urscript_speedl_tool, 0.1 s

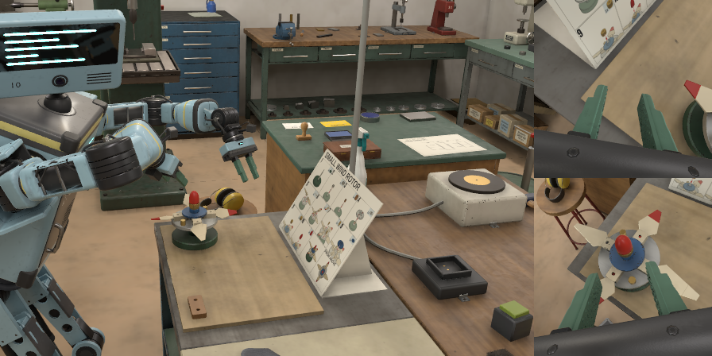R -240 688 1629, 34 73 59, 86 1 -51, 50. L -33 768 1854, 41 77 -48, -76 0 -65, 35. Base. Camera 933, 1 38 92, 100 -3 0

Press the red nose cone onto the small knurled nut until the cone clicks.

halt
